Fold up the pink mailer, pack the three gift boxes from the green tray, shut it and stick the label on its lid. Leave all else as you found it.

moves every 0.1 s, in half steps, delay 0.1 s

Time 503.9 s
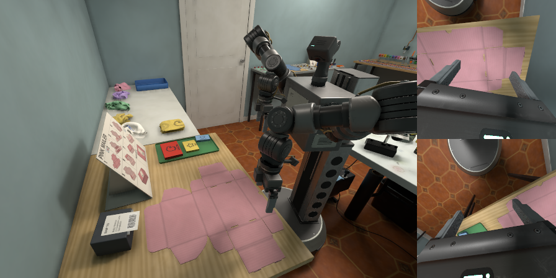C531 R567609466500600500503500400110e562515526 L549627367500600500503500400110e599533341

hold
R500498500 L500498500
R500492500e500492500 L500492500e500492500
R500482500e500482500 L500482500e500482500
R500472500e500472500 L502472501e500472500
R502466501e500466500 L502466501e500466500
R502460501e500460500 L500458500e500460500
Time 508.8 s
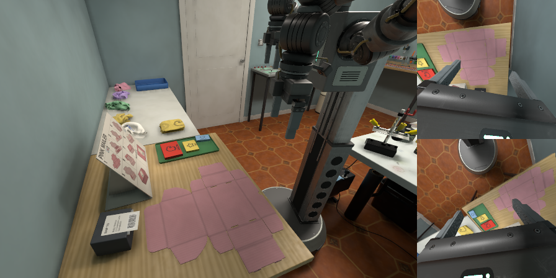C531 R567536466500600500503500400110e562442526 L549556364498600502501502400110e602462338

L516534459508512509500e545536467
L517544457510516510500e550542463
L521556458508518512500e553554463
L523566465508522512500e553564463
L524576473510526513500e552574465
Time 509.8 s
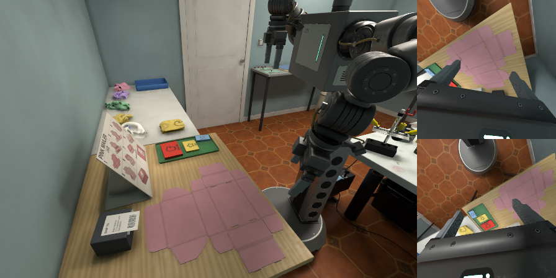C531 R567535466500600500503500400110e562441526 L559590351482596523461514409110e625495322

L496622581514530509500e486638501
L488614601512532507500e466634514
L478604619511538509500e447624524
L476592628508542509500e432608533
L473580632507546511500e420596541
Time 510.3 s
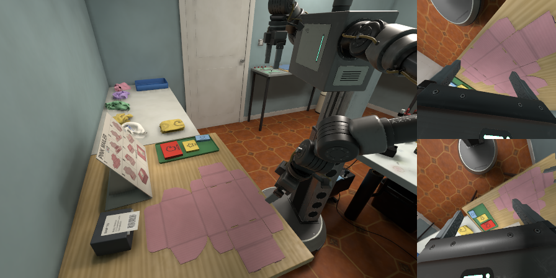C531 R567535466500600500503500400110e562441525 L558621373483590539435520427110e620530324

L474566631503548513500e413580548
L474552621500550513500e410562551
L476540609497548513500e410548554
L479532596494544513500e414532552
L481524580494540513500e425522548
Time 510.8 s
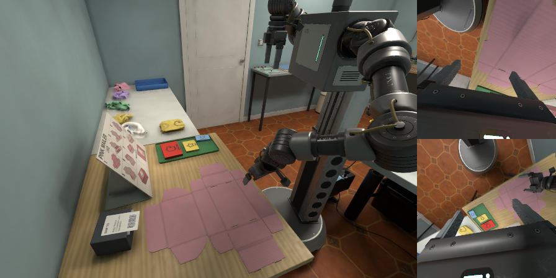C531 R567535466500600500503500400110e562442525 L551637405493588547408513462110e597549336

L483518566493538512500e434512544
L485514550494532511500e443506539
L488510537494524508500e456502529
L494506523496516505500e471502520
L497502513497510503500e486500511
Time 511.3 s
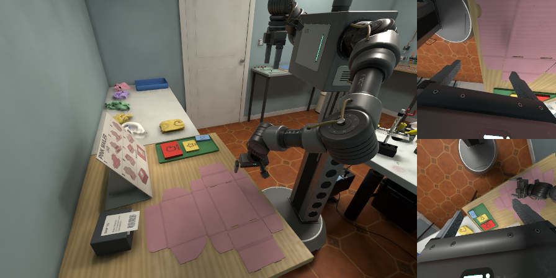C531 R567536466500600500503500400110e562442525 L546642422498590543400501493110e580553347

hold
hold
hold
hold
B501500501
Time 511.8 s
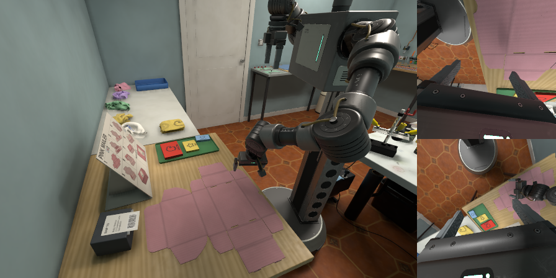C531 R567536466500600500503500400110e562442525 L546643423499591542400500497110e579553348

B507500510
B518500526
B531501544
B541502557
B546503563
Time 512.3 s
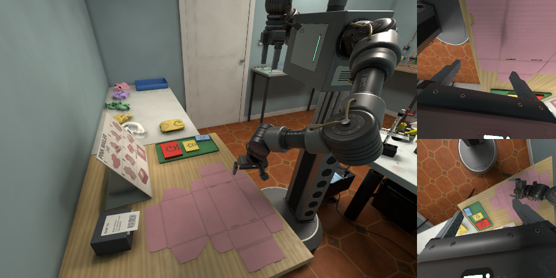C531 R561535459499600500512500401110e552441519 L543642414494591542401499488110e581553344

B547503564
R503500497 L503500497 B544502559
L507496502 B537502550
B525501534
B511500516
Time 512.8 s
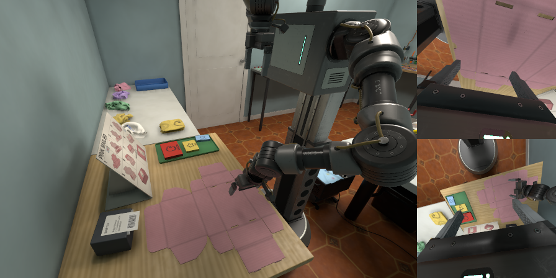C531 R544536437500600500533500406110e523442494 L537643390486591540406500467110e590553330

R505498508 L502496506
hold
hold
hold
hold
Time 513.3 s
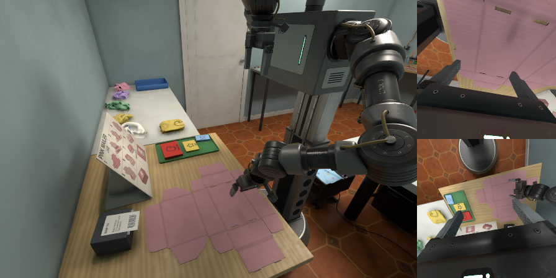C531 R544535437500600500535500406110e519442491 L537642390485591540406500466110e591553328

hold
hold
R502498503
hold
L500500500
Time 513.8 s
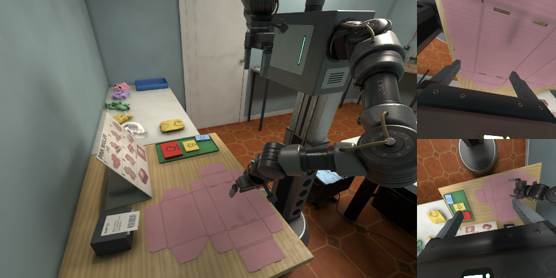C531 R544536436500600500535500406110e519442491 L537643389486591540406500466110e591553328

E495501
E473507
E441515
E409523
E389527
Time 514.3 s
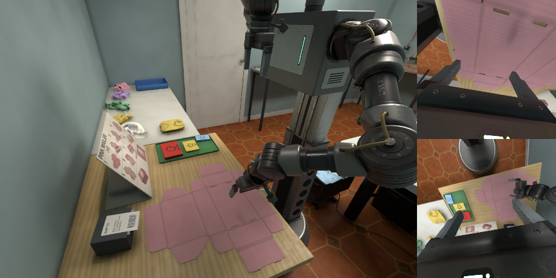C531 R543536436500600500535500406110e519442491 L537643389486591540406500466110e591553328

E389527
E407523
E440515
hold
hold
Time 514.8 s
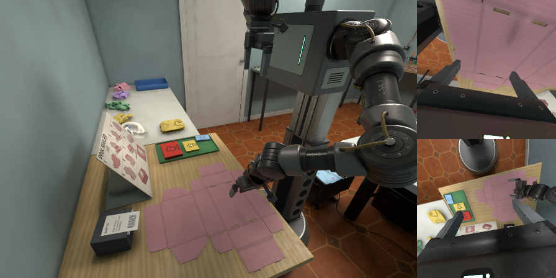C531 R543536436500600500535500406110e519442491 L537643389486591540406500466110e591553328

hold
hold
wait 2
R494508500497514497500 L499498502
R487520502493530495500
R476532502490548492500 L498498506498500499500
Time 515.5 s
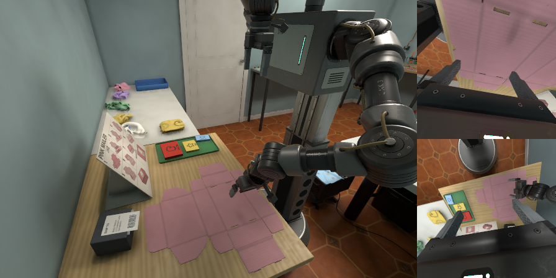C531 R543536436501600499531499405110e518442491 L537643389486591540406500466110e591553328

R469540504487560489500 L496498505496500499500
R465542502486566486500 L496498505
R467542503487568484500 L498498506498500499500
R470542502490568481500 L500498506496500499500
R472544500492566480500e450550533 L501496504
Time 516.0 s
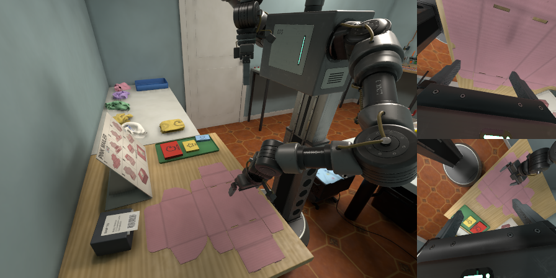C531 R535546436507599486479488403110e504454498 L536642390486591538406500466110e590553329

R472542500494564476500 L499496504498500499500
R472542500495564473500 L498496506498500499500
R471542502494562470500 L498498506496500499500
R470542502494564470500 L496498505
R470540502494564470500 L499498504498500499500
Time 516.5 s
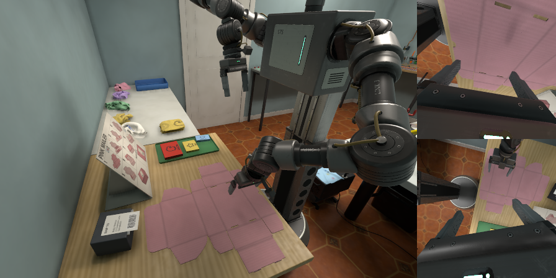C531 R528557436518595474426495433110e490470508 L536641391487593535406500466110e587553329

R470540500494564470500 L499498504498500499500
R470540500494562470500e473564552 L501498504496500499500
R470540500496562471500 L499500504
R468542501496562469500 L499500504496500499500
R466544500496562469500 L499502504496500499460
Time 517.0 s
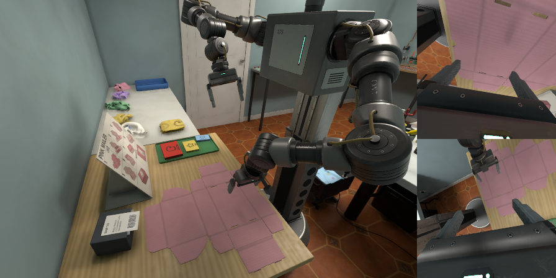C531 R520568436523587457403518484110e482488521 L535641392488593533406500466110e586553330

R463548501499562468500 L499500504498500499460
R463552503505562468500 L499500504498500499460
R464556504510560467500 L499502502496500499460
R462558505512558466500 L499502502496500499460
R462560505513558464500e500548513 L499502502496500499460
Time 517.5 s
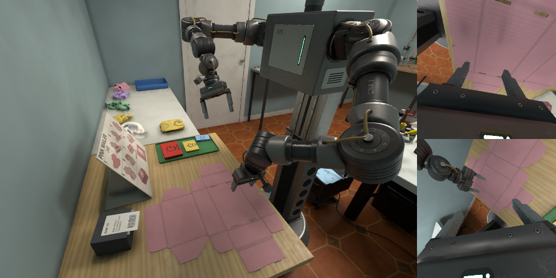C531 R510581437520582447419545538110e479505530 L535641393489595531406500466066e583553332

R459562506514558462500e502550513 L499502504496500499460
R459562506514558462500e503550510 L499504504498500499463
R461560507512558462500e505552510 L499504502498500499500
R464556506512556462500 L499504502496500499500
R466554505512556462500 L499504502496500499500
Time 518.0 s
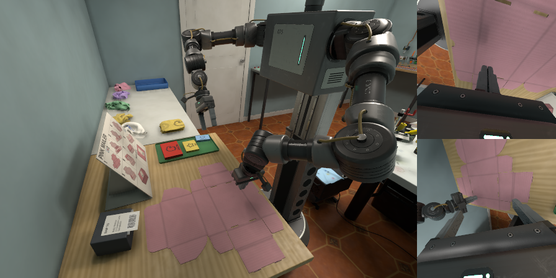C531 R500598438520582446468557575110e479519534 L535642394490595528406500466000e582554333

R471548502511554457500 L499504502496500499500
R478538503510550455500 L499504502
R482530502509548452500 L499504502496500499500
R487524502508546450500 L499504502
R489522500507546447500 L499504502496500499500
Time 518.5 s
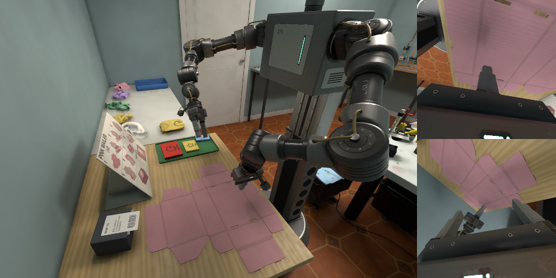C531 R493609439526578444530549582110e481531536 L534643394491596525406500466000e579554334

R489522500506546449500 L499504502496500499500
R487522500506546449500 L499504502496500499500
R487520500506546449500 L499504502
R488518498506546449500 L501504503496500499500
R488520498507546447500e519540513 L501504503
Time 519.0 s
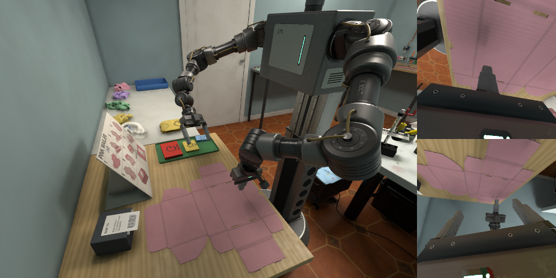C531 R490615439536567435578518560110e485544539 L534644395492597522406500466000e577555336

R485520499507546447500 L499504502496500499500
R484520498506546449500 L497504501
R485520499506548449500 L499504502496500499500
R485522501506548449500 L501504503496500499500
R483520500506548449500 L501504504496500499500
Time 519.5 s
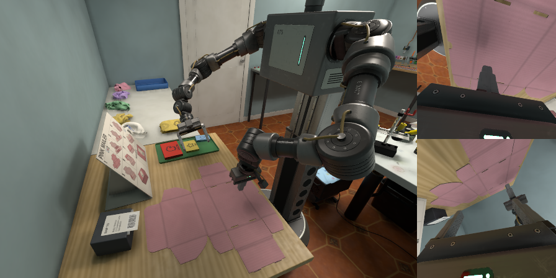C531 R486621439534554423594473522110e491555542 L534646395493598519406500465000e575556337

R481520499506548449500 L499504502496500499500
R481522499506546449500 L497504501
R483524500507546447500 L499504502496500499500
R484522498505546446500 L499506502
R483522500506548449500 L499504502496500499500
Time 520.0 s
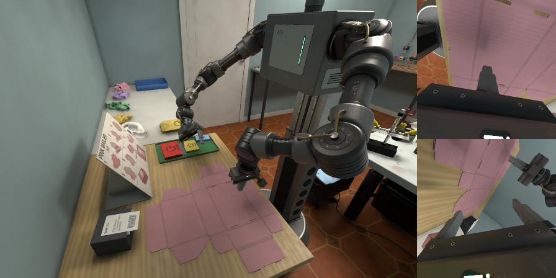C531 R481626439522545414571432483110e500567546 L533647396494598516406500465000e573557339

R480524501506548449500 L499504502
R480522501506546449500 L499504502496500499500
R485518501504536459500e523522502
R489514500504526472500e516514502 L499502502
R496508501501514485500e510508502
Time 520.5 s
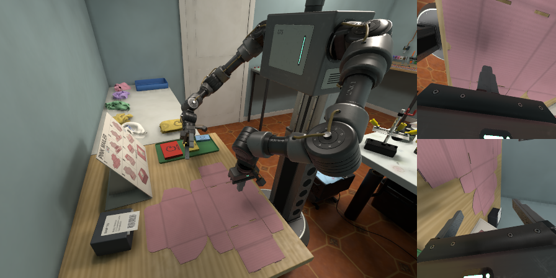C531 R477632439506543410522412459110e508576547 L533648396495599514406500465000e571557341

R498502499500506494500
R500500500
hold
L501504498498500499500
L494518493492500497500
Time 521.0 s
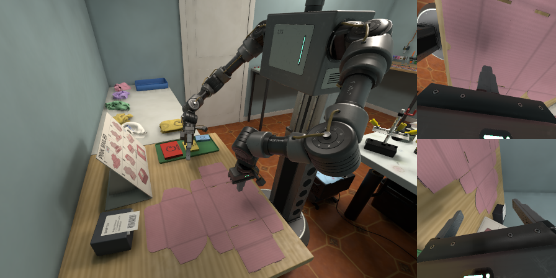C531 R476633439504544410513411457110e509577547 L533648396495599514406500465000e571557341

L490536488487500495500
L483554483483500494500
L483560483483500494500
L487548489487500495500
L495528496
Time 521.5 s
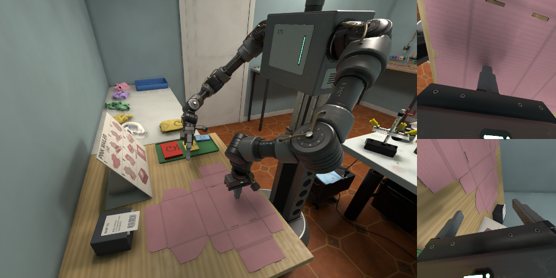C531 R476633439504544410513411457110e509577547 L530658393500600503406501466000e566562349

L505512504
L510512512
L520512522
L529512532
L533512538
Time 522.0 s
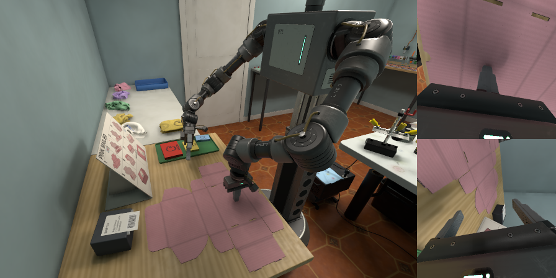C531 R476633439504544410513411457110e509577547 L530661394499600499406499465000e565563352

L537512539e502514511
L535512538
L533512538
L531512537
L532512535
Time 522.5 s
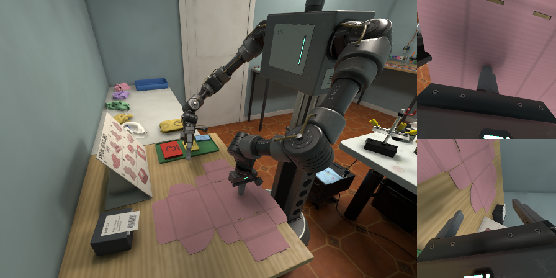C531 R476633439504544410513411457110e509577547 L537661402499600499406499465000e565566354

L536512536
L535512538
L533512538
L534512536
L530512530
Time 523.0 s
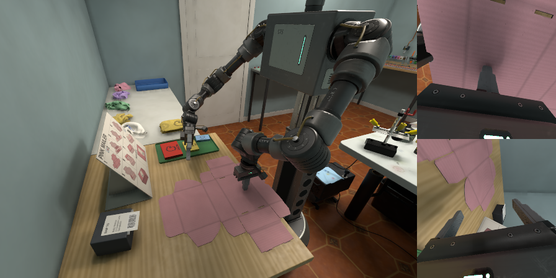C531 R476633439504544410513411457110e509577547 L543661410499600499406499465000e565569357

L523510523
L520496516503502499500
R500502500 L525482513510502502500
R501510498 L556476522533500510500
R502522494 L596476533553500517500e652502392
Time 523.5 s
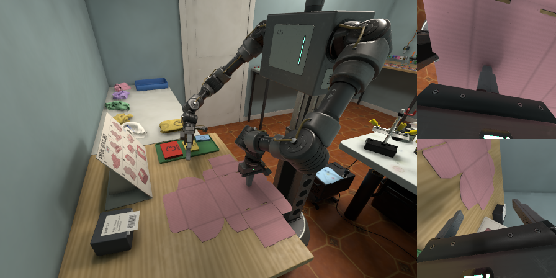C531 R476633439504544410513411457110e509577547 L548659415499600502406500466000e567571358

R505526491 L604480531554500520500e673498399
R505524491 L581482523544500518500
R501516498 L542490513527500512500
hold
R497504503 L498498506
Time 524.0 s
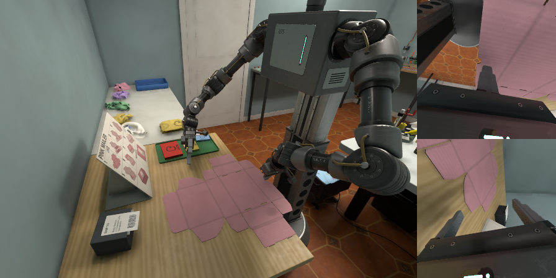C531 R477638437504544410514411457110e510578543 L569655421486591538406500466000e601571338

hold
hold
hold
R501498498 L503500499
R501498498 L501500498
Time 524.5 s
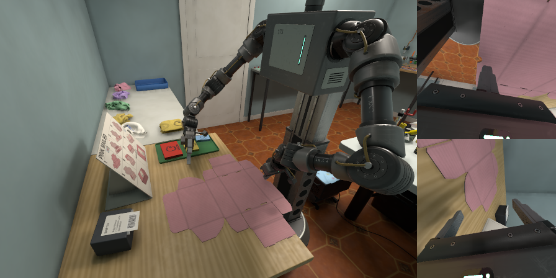C531 R476639437504544410513411457110e510579543 L569655422485591540406500466000e602571338

hold
hold
hold
L502514507500496500500
R500500500500498500500 L503528514500494500500
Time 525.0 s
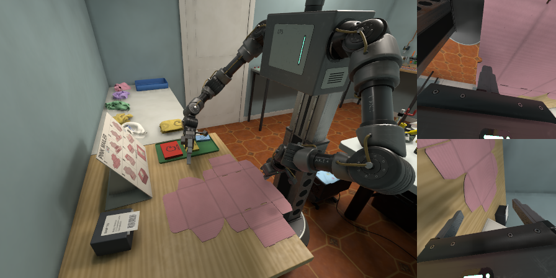C531 R476639437504544410513411457110e510579543 L569655422486591540406500466000e602570337

R498500499 L503532514
R499500497500496500500 L502528507500498500500
L499522502
L500518500
R500500500500498500500
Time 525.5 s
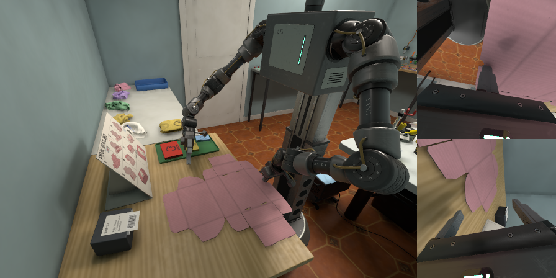C531 R476639437506544410514411458110e509578542 L569662424484591539407500463000e603574341

hold
hold
hold
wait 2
R497500501
R497502503
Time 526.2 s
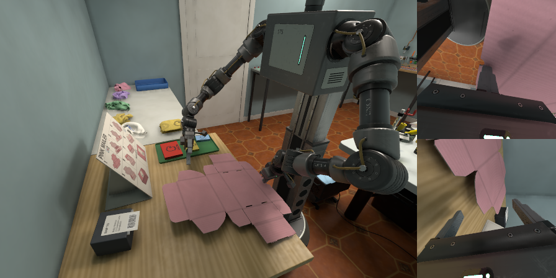C531 R476639437506544410514411458110e509578541 L569663424484591539407500463000e604575341

hold
hold
hold
R503508475
R504516448
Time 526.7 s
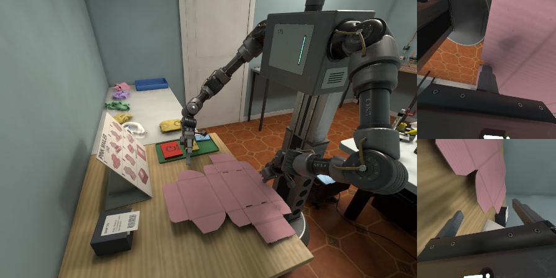C531 R476639437506544410514411458110e509578541 L569663424484591539407500463000e604575341

R506518419
R507516405
R508510409
R506504432502500501500
R502500465 L500494500
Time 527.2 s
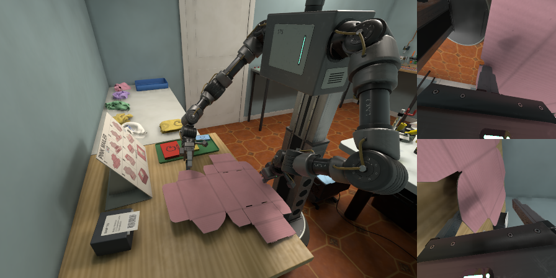C531 R478643416507543410515410458110e509578520 L569663424484591539407500463000e604575341

L500484500500498500500
L499474497502490501500
L496468494503476503500
L491466488506456507500
L488466481507440509500
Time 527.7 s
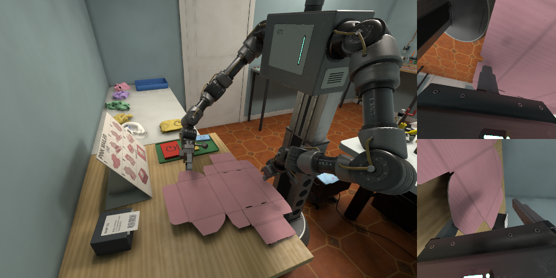C531 R478643413507544410515411457110e509577515 L568657423478590539412499452000e606573339

L487468476509430510500e582502498
R502500501 L484470475510426512500e583512511
L477478470511428517500
L469488463513430524500
L459502460512436532500
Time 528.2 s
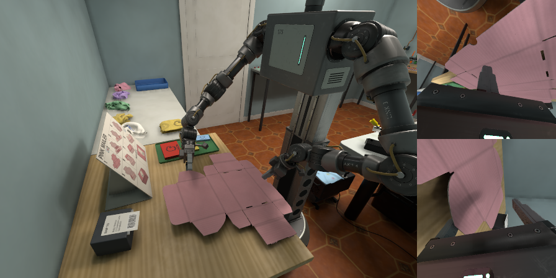C531 R478643413507544410515411457110e509578516 L564650416449583524457499410000e626575341

L454516456508442537500
L458524459505452534500
L469528469503464527500
L481534482502480518500
L491536495
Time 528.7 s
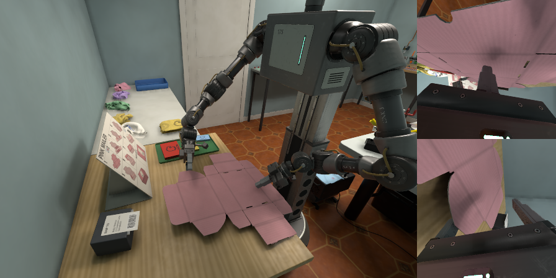C531 R478643413507544410515411457110e509578516 L554655407424565502498500400000e638586356

L498530499499498502500
R502498501499498502487 L500524500
R509482503498490512500 L503522499
R520466509498480523462
R536450519495470537500
